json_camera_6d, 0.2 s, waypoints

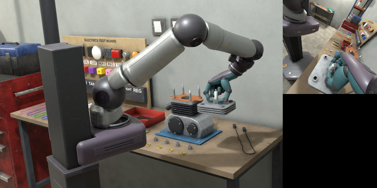R 281 35 1503, -9 99 6, -80 -11 60, 7, tips 18 32 107, 18 62 109, 6 45 62, -10 43 55, -22 41 51. Base. Camera 1451, -7 -96 -26
{"arm": {"position": [0.281, 0.035, 1.503], "rotation": [-0.598, -0.010, -0.801, -0.796, -0.106, 0.596], "gripper": 0.007, "thumb": [0.018, 0.032, 0.107], "index": [0.018, 0.062, 0.109], "middle": [0.006, 0.045, 0.062], "ring": [-0.010, 0.043, 0.055], "little": [-0.022, 0.041, 0.051]}, "base": [0.000, 0.000, 0.000]}

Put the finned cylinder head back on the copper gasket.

{"arm": {"position": [0.263, -0.023, 1.526], "rotation": [-0.602, -0.013, -0.798, -0.792, -0.117, 0.599], "gripper": 0.000, "thumb": [0.021, 0.058, 0.087], "index": [0.024, 0.034, 0.087], "middle": [0.006, 0.045, 0.062], "ring": [-0.010, 0.043, 0.056], "little": [-0.021, 0.041, 0.052]}, "base": [0.000, 0.000, 0.000]}
